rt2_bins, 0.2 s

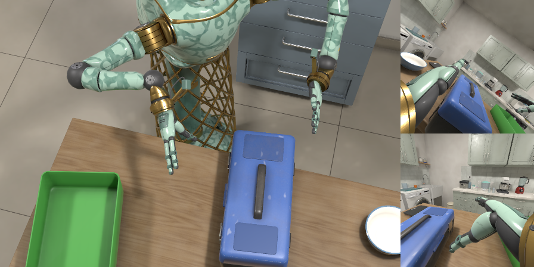R 433 -261 234, 63 37 -68, 65 -73 21, 81, tips 12 -3 105, 22 121 81, 4 129 86. L 453 53 208, -6 -100 -1, -99 6 -10, 24, tips 46 -87 63, 22 -119 83, 3 -129 86. Camera 1134 -616 1676, -44 24 -87, 50 86 -1

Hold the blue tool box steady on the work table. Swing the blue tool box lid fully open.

0 136 145 97 131 130 135 0 128 128 128 128 128 128 128 128 128 143 130 107 135 144 111 179 128 128 128 128 128 128 128 128 128
